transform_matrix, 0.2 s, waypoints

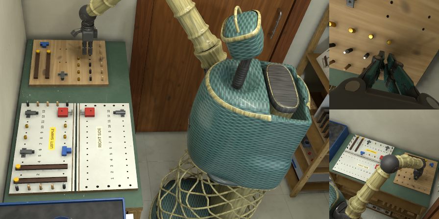R 721 -495 80, 1 0 -100, 17 -99 0, 10. Base. Camera 479 1203 1472, -9 -69 -72, -99 -1 14
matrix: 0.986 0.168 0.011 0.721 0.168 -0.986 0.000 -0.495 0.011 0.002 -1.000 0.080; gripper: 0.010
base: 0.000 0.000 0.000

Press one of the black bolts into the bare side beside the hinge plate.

matrix: 0.986 0.169 0.009 0.701 0.169 -0.986 -0.001 -0.464 0.008 0.003 -1.000 0.104; gripper: 0.000
